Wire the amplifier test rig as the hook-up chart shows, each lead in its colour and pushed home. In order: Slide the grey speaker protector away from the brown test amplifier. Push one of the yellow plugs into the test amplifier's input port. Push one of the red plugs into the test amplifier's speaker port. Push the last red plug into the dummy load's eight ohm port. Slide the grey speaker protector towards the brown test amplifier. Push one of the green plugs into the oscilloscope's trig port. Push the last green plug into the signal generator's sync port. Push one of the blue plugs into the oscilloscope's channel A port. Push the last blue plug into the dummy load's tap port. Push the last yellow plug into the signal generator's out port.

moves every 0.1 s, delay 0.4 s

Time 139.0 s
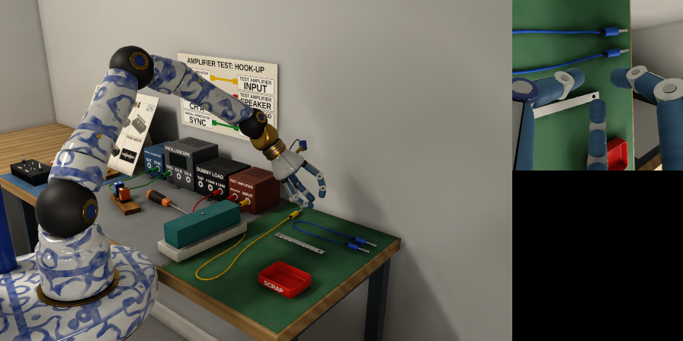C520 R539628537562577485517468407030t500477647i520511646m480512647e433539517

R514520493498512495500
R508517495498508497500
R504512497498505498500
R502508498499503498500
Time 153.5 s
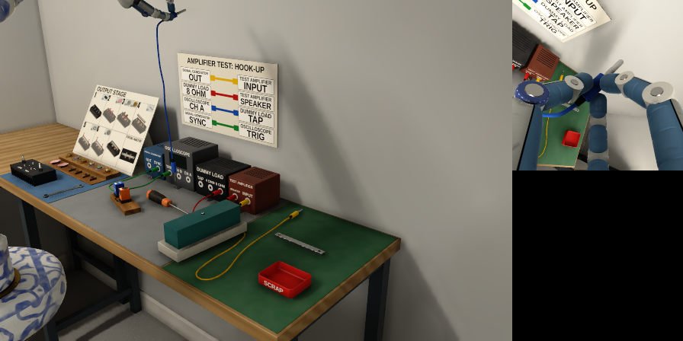C520 R444513575574553540565458437011t500486646i510505645m487508647e364517485

R502506500
R504511500500499500500
R506516500
R507522500500499500500
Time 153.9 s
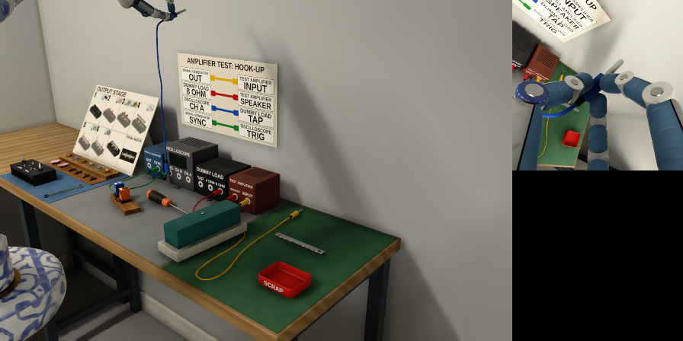C520 R444513575574553540565458437011t500486646i510505645m487508647e364517485

R508526500500498500500
R508527499
R507528499500499500500
R505528500500499500500
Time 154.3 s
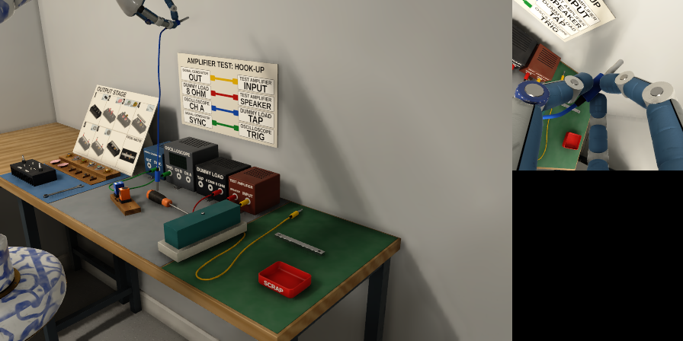C520 R446519575574553541565457437011t500486646i510505645m487508647e364516483

R502527500500499501500
R498527498500498501500
R493527496499497501500
R488527493499496502500
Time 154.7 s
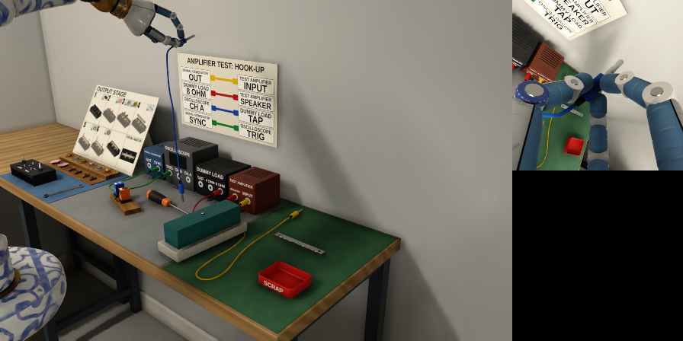C520 R450531575573553543566457439011t500486646i510505645m487508647e364515480

R484529491498495503500
R480530489497494504500
R476531487497494505500
R474532488496493506500i499500499m504496497
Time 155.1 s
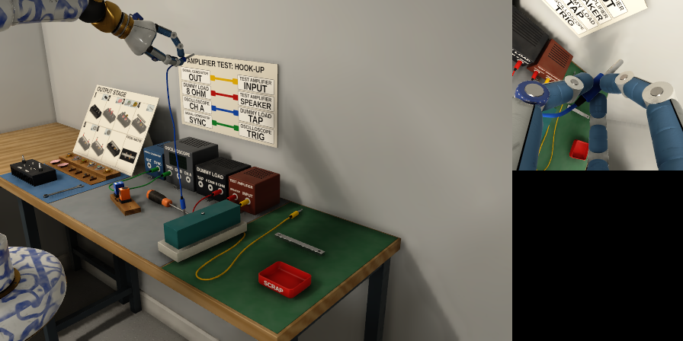C520 R448543574571554545569458441011t500486646i510505645m487508647e363514476

R473533490495493507500t500504499i498499499m506495497
R472534494494493507500i497499499
R471535496493494508500t500505498i497499499m506494496
R471535498492494509500i498499499
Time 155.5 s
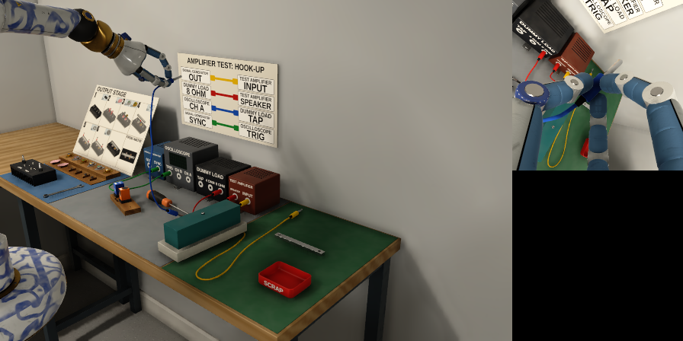C520 R439556569564559549576460449011t500486646i510505645m487508647e363513467

R472536499491494509500
R473536502492495509500m505494497
R476536505493495508500
R482536510494496506500
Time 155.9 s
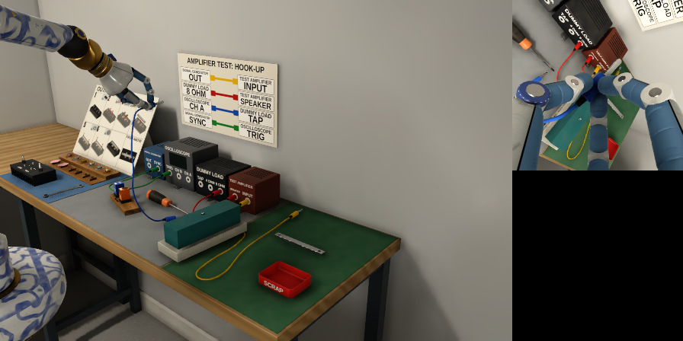C520 R426571567553570549584464460009t500486647i508505644m488508646e362512462

R490535515495497504500
R498534521497498503500i501500501m504494498
R504534526t500504498i502500501m503495498
R508533530t500505498i501500500m504494497
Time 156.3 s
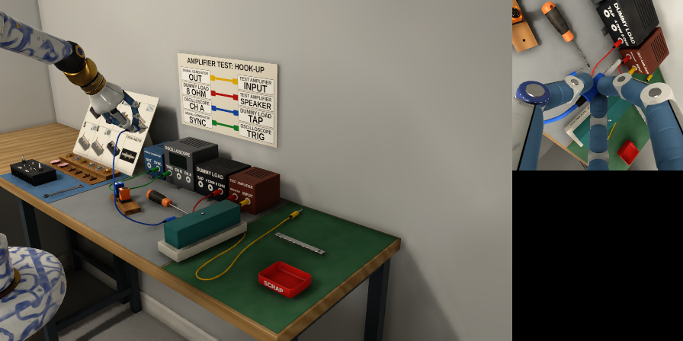C520 R415587568540580544591470471009t500486647i507504644m488508646e362513467

R511533532i499500499e501516544
R512533533501499499500t500506497i498499499m505493496
R511532532502499499500m504493497
R512532531502500499500
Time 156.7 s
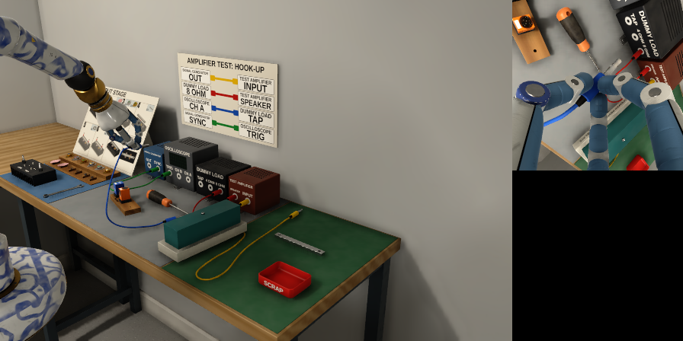C520 R414602578537583541592472474009t500486647i508504644m488508646e362516481

R512531528503500498500
R511529525504500497500
R511528522504499497500
R511527518504500496500
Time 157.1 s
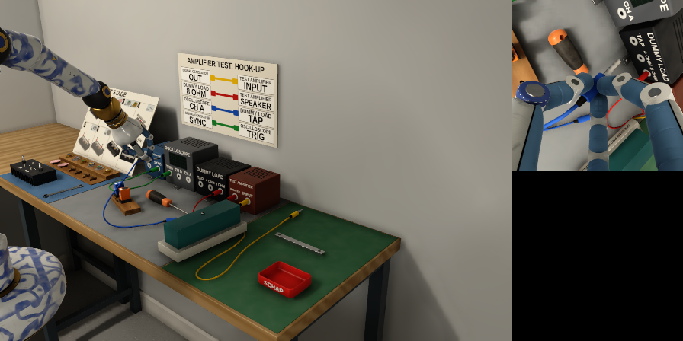C520 R419617592537583542592472474008t500487646i507504643m488508646e363524500

R511525515505500496500
R510523512506500496500
R510522511506500496500
R509519510505500496500
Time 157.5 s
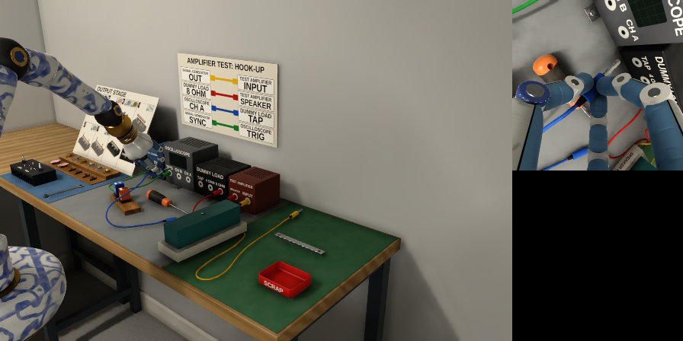C520 R424630602540580545591470473008t500487646i507504643m488508646e365533513

R507515508503499496500
R504510504502500497500t500505498i502501501m503493498
R502506503502500499500t500503498i502502501m501495498
R501503502
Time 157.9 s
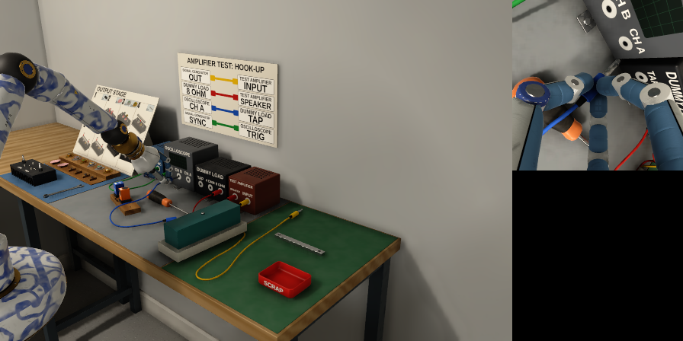C520 R429640607544574551589467470008t500487646i507504643m488508646e365542522

Rt500504498
Rm503496498
hold
R501499500
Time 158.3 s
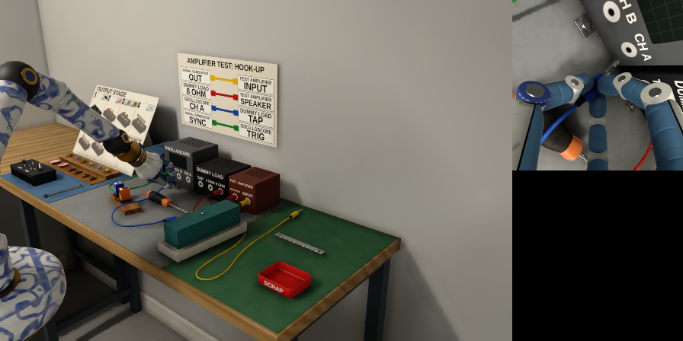C520 R430644610546571553589465470010t500486646i508505644m487508647e363547526

R503499501
R504498503500499499500
R504498505
R504498505500499500500
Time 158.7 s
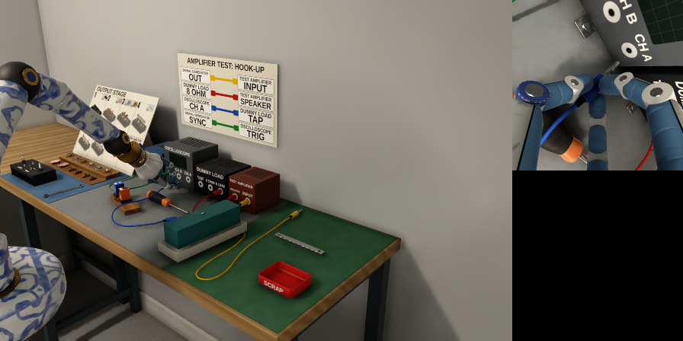C520 R430644610546571553589465470010t500487646i509505644m486508646e363548526

R504498505500498501500
R505498505
R504500504
R503501502
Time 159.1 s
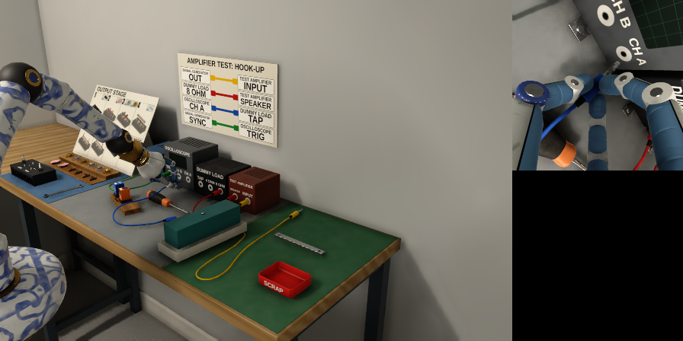C520 R432644611546571553589464470010t500487646i509505644m486508646e365548526

R503501501t500503499m504497498
R503501501
R502501501
R502501501
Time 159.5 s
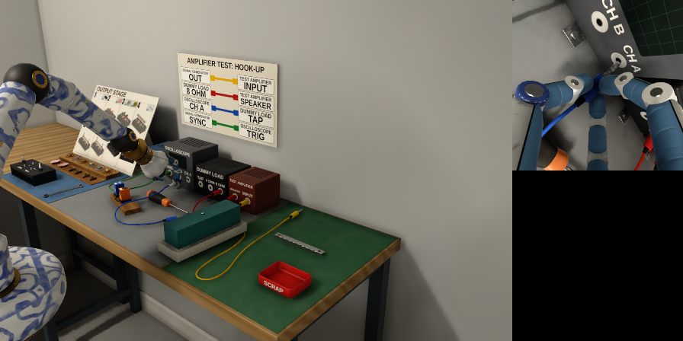C520 R434644613545571554589465472010t500487646i509506644m486508646e368549526

R502500501
R502500502
R501500502
R502500502
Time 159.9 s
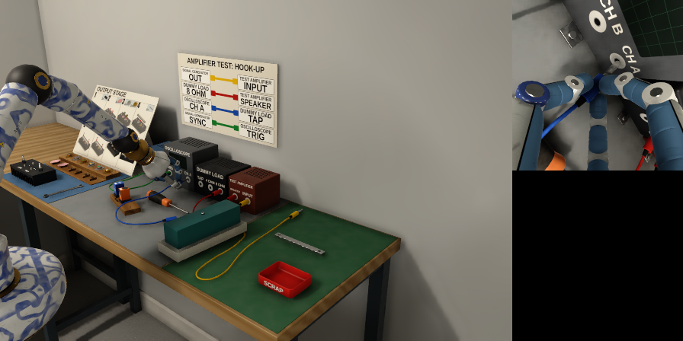C520 R435644614545571554589465472010t500487646i509506644m487508646e370550527

R502500502
R502499502
R502499502
R502499502
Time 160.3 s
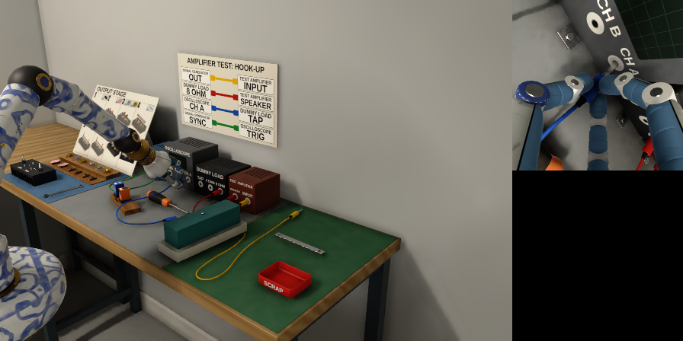C520 R435644615545571554589465472010t500487646i509506644m487508646e370550527

R502500502
hold
R501500501
hold
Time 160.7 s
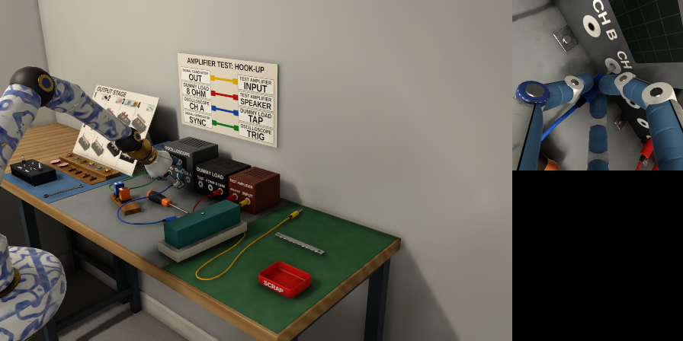C520 R436644616545571554589465472010t500487646i509506644m487508646e371551527

hold
R501506500503500497500
R500512499506501495500t500501500m501499500
R498512497507501494500t500499500m499500500
R497510496506501494500t500498500i501501500m497500500
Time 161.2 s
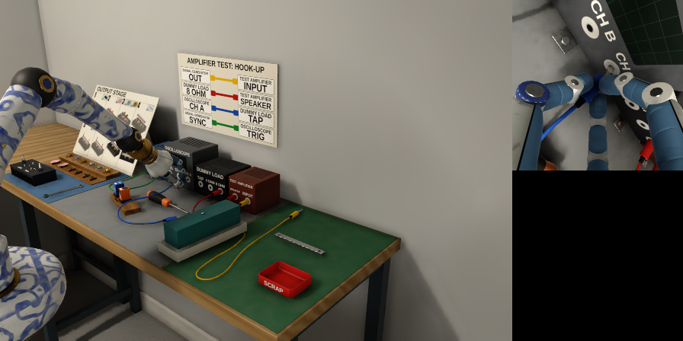C520 R437644616545571554589465472010t500487646i509506644m487508646e372551527

R497509496504502496500t500498500i500500499
R498506497t500501499i500499500m501498499
R499504498t500505499i494496498m506496498
Rt500506498i491495497m507495497
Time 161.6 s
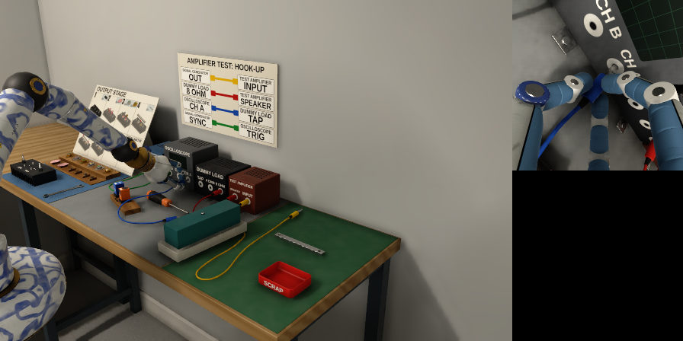C520 R436647615550563560587461468014t500486647i512507645m487510646e365554530

hold
R500502499
R500501499
R500500499
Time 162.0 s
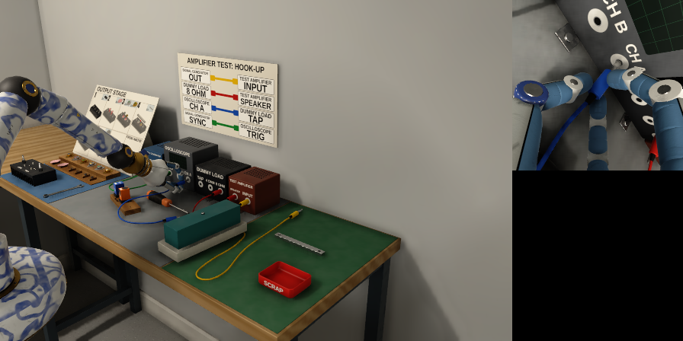C520 R435648614553560561585460466016t500487646i517509647m487508646e359557532

R500499499
R500498499
hold
Ri494497497m505497498
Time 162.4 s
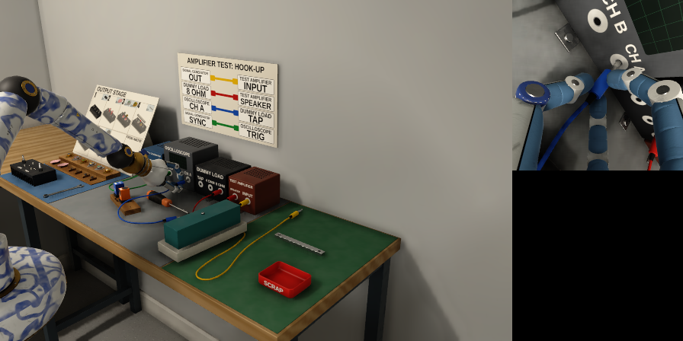C520 R435647614553560561585460466015t500487646i516509647m488508646e359557532

Rt500503499i496498498m504498498
hold
Rt500504498i493496497m506496497
Rt500511494i485491492m514491492
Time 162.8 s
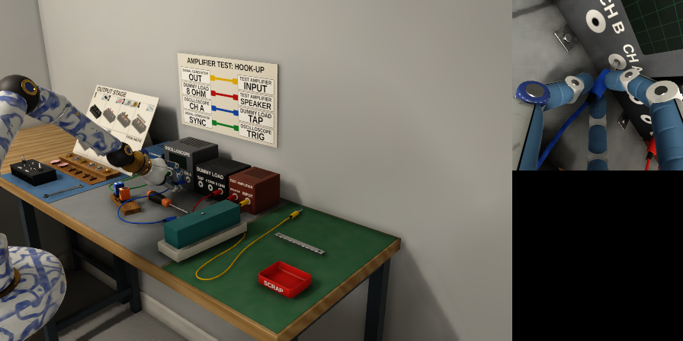C520 R435647614553560560585460466014t500487646i514508647m487508646e359556531

R501499500t500515492i481489488m518489488
R501500501t500515492i480488488m518488488
R501501502i480489487m519488487
R503502503t500516491i480489488m520487486
R505502504t500517490i480488487m521487485
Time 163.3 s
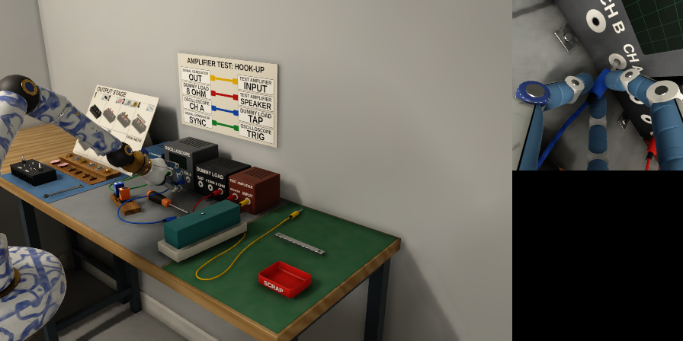C520 R435647614553560560585460466013t500487646i515508647m488507646e359556531

R506502506i479488486m522487484
R506502507t500518489i478488486m523486483
R507502508t500519489i477487485m524486483
R508502508t499520488i477487485m525486482
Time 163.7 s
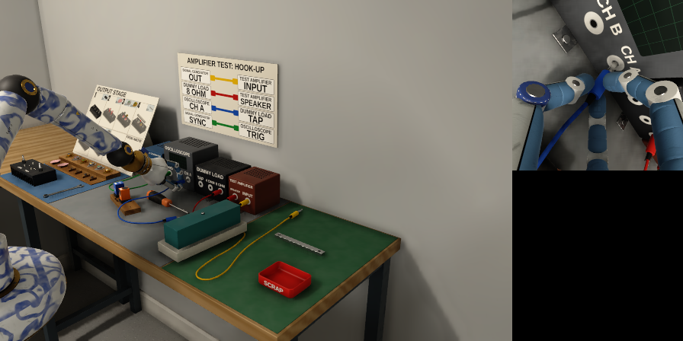C520 R435646614553560560585460466012t500488646i513507645m488507645e360556532

R509503509t499521487i477486484m526486480
R509503509i476486483m527485479
R509503509t499522486i475485483m528484479
R508503508t499523485i474485482m529484478
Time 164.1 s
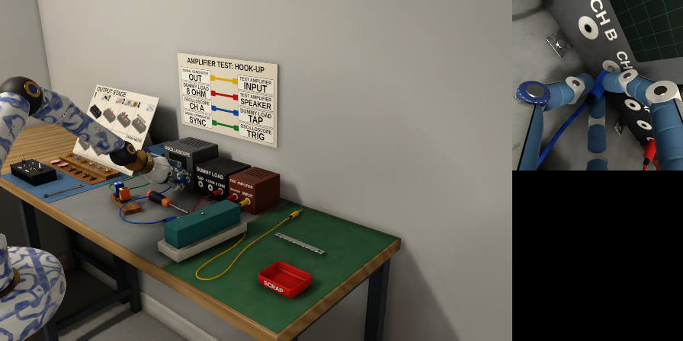C520 R437646616553560560585460466011t500488646i512507645m488506645e361558532

Ri472484479
R507504507t500525484i472484478m531485476
R507504507
Rt500526483i471484477m533485475
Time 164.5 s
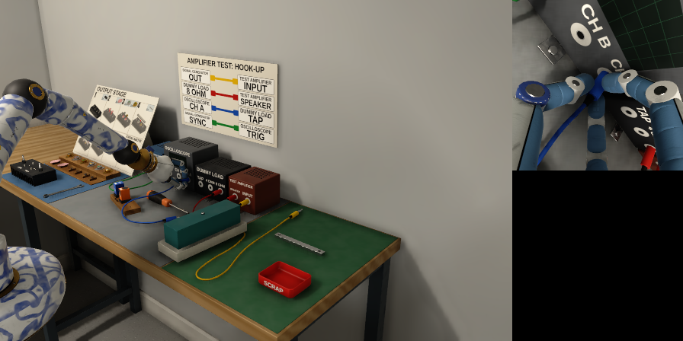C520 R439646619553560560585460466011t500487646i512506644m487505645e364559533

R506504506t500521488i477487484m526488482
R503501503t500507497i492495496m510495496
R500499500500500500500t500499500i501500500m500500501
R499499499t500499500i501501500m499500500
R498499498t500499499i502501500m499501499
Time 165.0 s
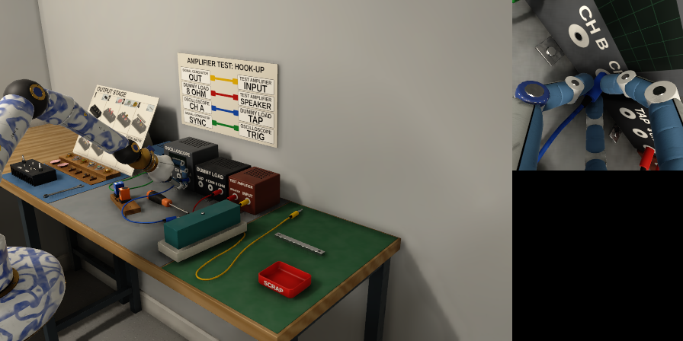C520 R439646619553560560585460466010t500487646i510506643m486504645e364559533

R497498497t500499499i503502500m498501499
R496495495t500495500i505503501m496503500
R494491493499500500500t500493500i505503502m495505501
R492487491499500501500i505503503m497504501
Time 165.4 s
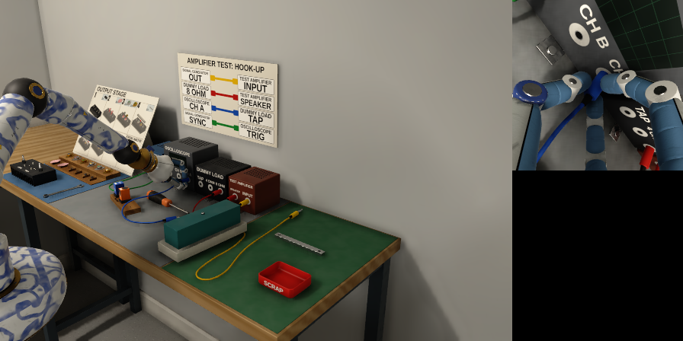C520 R439646618553560560585460466014t500484646i511506644m485505646e363558533

R492483487498501502500i504503502m499503501
R492482481497503503500
R492482472497505503500m500501500
R493485464496507503500t500500501
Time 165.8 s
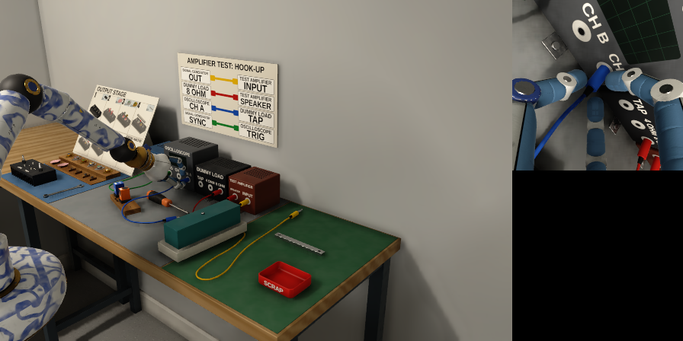C520 R437643616553560560585460466025t500479646i516509645m481509646e361556531

R496490456496509503500
R498496449497511503500
R500501446498512503500
R501504447498512502500
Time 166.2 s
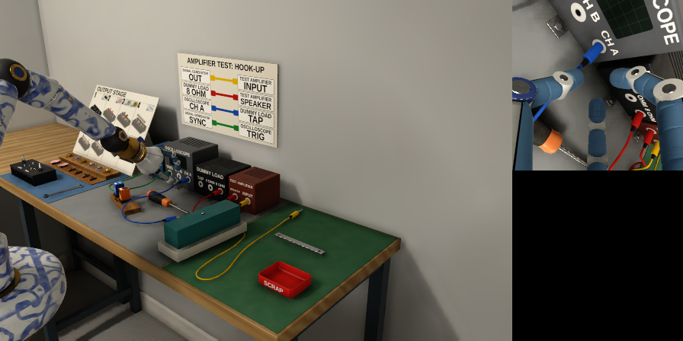C520 R433636606553564555585462463029t500477646i519511646m480511647e358546525

R500508452498511501500
R498511458499510500500
R496514465499508499500e479507502
R495516471500506499500e480511505
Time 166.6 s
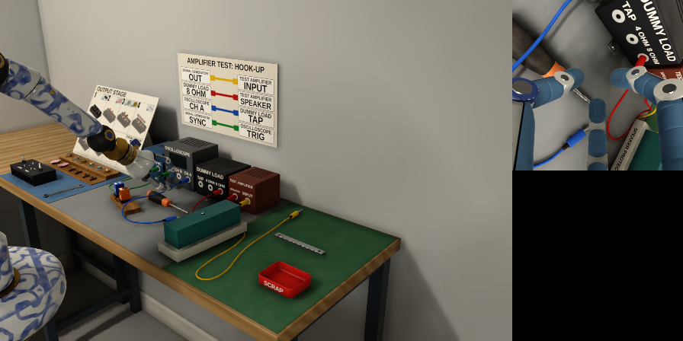C520 R433634584558568545580464452030t500477647i519511646m480511646e351538518

R495515479500504499500e484512507
R495513486500503498500e488511507
R496510491e491508505
R498506494500501499500
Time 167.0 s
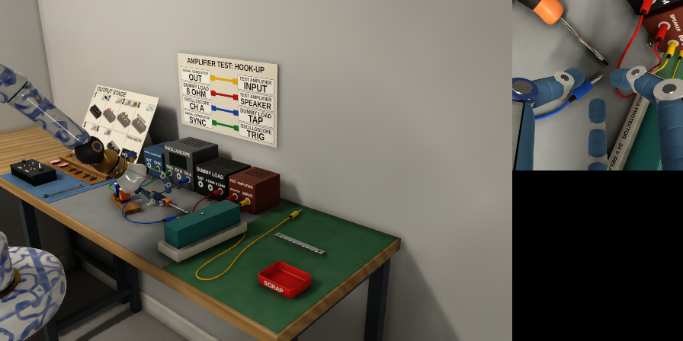C520 R431639567563569537573464443030t500477647i519511646m480511646e343537516

hold
R500501499
hold
hold
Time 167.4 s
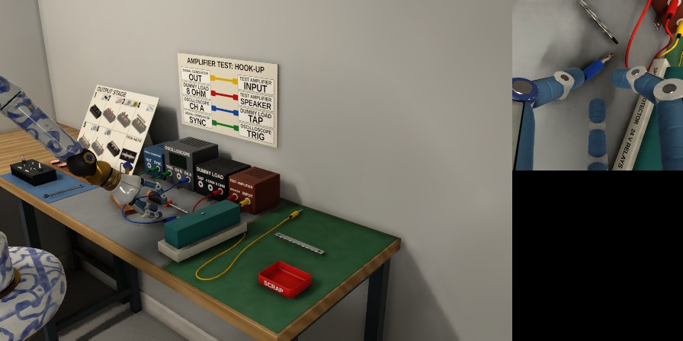C520 R430644561565567535570462440030t500477647i519511646m480511646e338542518

hold
R502500501501501500500
R504502502501502501500
R504503502501502501500
R504502502500502500500
R504502502500502500500
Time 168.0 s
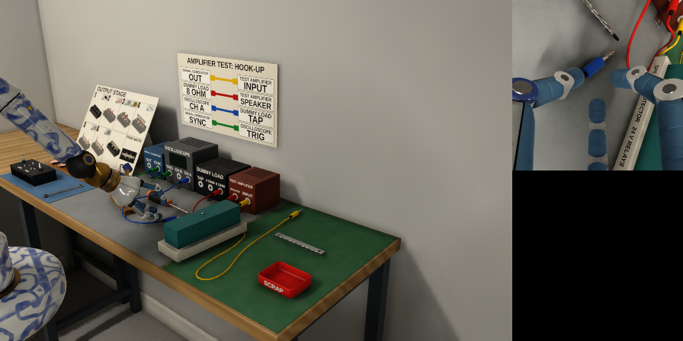C520 R430645561566567534570462440030t500477647i519511646m480511646e337543519

R505502503500502500500
R505502503
R504502502500502500500
R504502502500502500500
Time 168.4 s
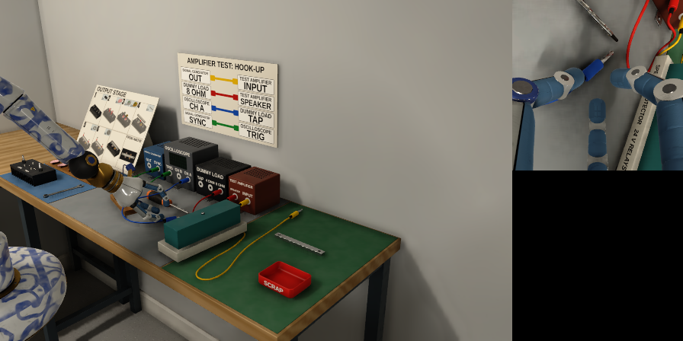C520 R431646562566567533568463437030t500477647i519511646m480511646e338544520

R504502502500502500500
R505502502500502500500
R505502502500502500500
R504502503500502500500
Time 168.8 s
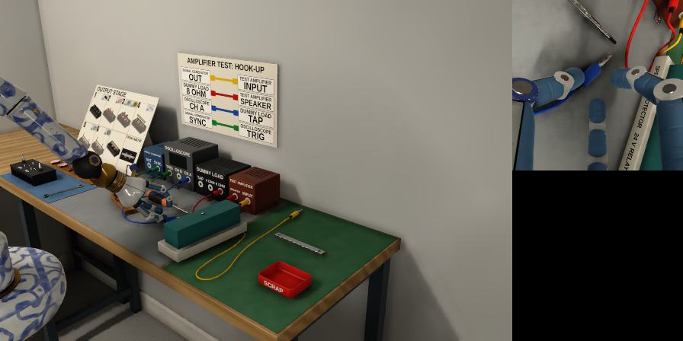C520 R433647563567567531567463435030t500477647i519511646m480511646e339546522

R504503502
R503504501
R502505501
R501505501
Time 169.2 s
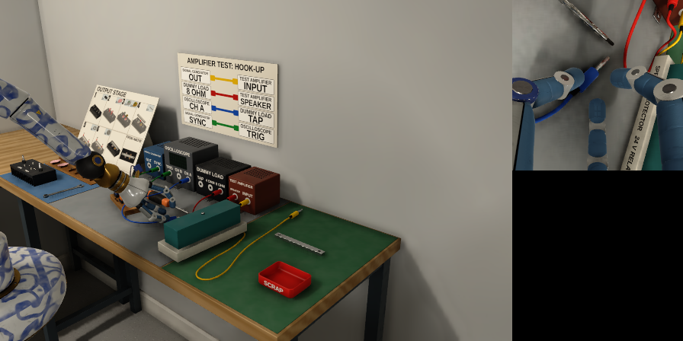C520 R435648564568567529565463433030t500477647i519511646m480511646e339548523

R501505500
R501504500
R500504500
R500504500
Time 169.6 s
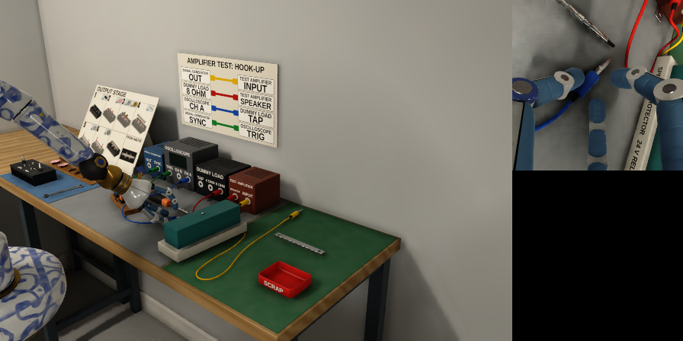C520 R436649564568567528564463433030t500477647i519511646m480511646e340550525

R500504500
R501505499
R501500500
R501499499
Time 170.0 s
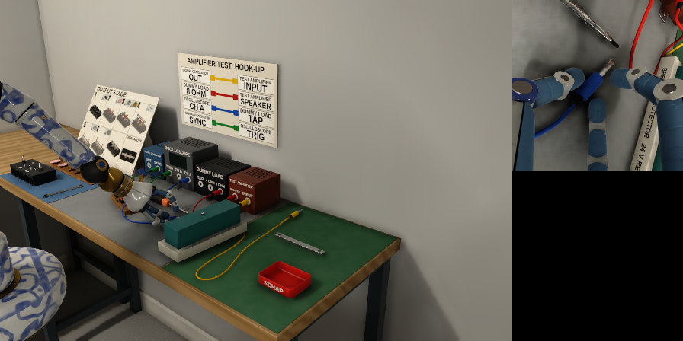C520 R437651565569567529564463433030t500477647i519511646m480511646e341551526

hold
hold
hold
Rt500498500
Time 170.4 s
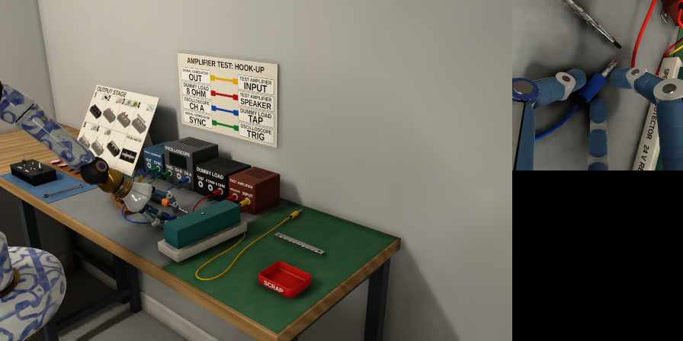C520 R437652565568567529564464432028t500479646i519511646m481512646e341551526

Rt500503500i497498500m503499500
R500501499t500505500i496498500m504498500
R500502499i496498500
R501502500t500505500i496498500m504498500
R501502500t500501499i498498499m502499499
R500502500t500504498i494496497m506496497
